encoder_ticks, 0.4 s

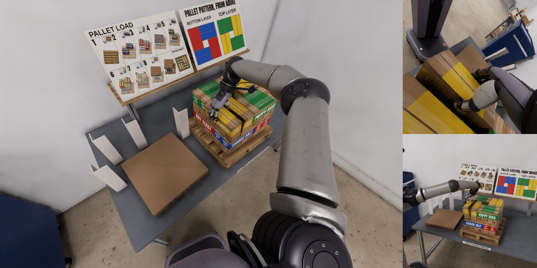R joints 112 43 40 58 -31 -80 -109, 531 -299 286, 3 -20 -98, -26 95 -20, 51, tips 13 7 105, 18 70 105, 3 70 105, -10 70 102. Torso joints 784. Base. Head -23 53. Camera 119 -31 789, 56 -23 -80, -39 -92 0
3320,2536,2499,2703,1691,1141,807,51,13,7,105,18,70,105,3,70,105,-10,70,102,784,0,0,2048,1787,2648

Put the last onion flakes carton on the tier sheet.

3322,2530,2500,2699,1692,1138,811,61,12,1,105,17,75,105,3,75,105,-10,76,102,784,0,0,2048,1787,2648
